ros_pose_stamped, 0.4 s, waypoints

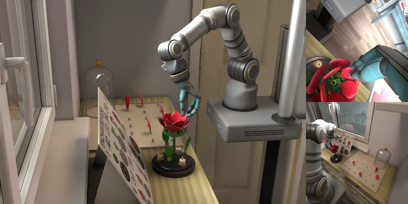R 358 292 199, 27 15 -95, -96 9 -26, 0, tips 13 34 104, 18 44 106, 3 45 105. Base. Camera 626 1455 711, -13 -92 -37, -99 13 1
pose: {position: {x: 0.3579, y: 0.2917, z: 0.1988}, orientation: {x: -0.675, y: 0.721, z: -0.037, w: 0.151}}
gripper: {position: 0.0000}
thumb: {thumb_x: 0.0133, thumb_y: 0.0343, thumb_z: 0.1045}
index: {index_x: 0.0185, index_y: 0.0440, index_z: 0.1057}
middle: {middle_x: 0.0033, middle_y: 0.0454, middle_z: 0.1048}
base: {forward: 0.0000, left: 0.0000, turn_left: 0.000}

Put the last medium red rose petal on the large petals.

pose: {position: {x: 0.3585, y: 0.2911, z: 0.1849}, orientation: {x: -0.675, y: 0.721, z: -0.037, w: 0.151}}
gripper: {position: 0.0005}
thumb: {thumb_x: 0.0154, thumb_y: 0.0454, thumb_z: 0.1004}
index: {index_x: 0.0167, index_y: 0.0353, index_z: 0.1020}
middle: {middle_x: 0.0035, middle_y: 0.0416, middle_z: 0.1029}
base: {forward: -0.0001, left: -0.0001, turn_left: 0.000}
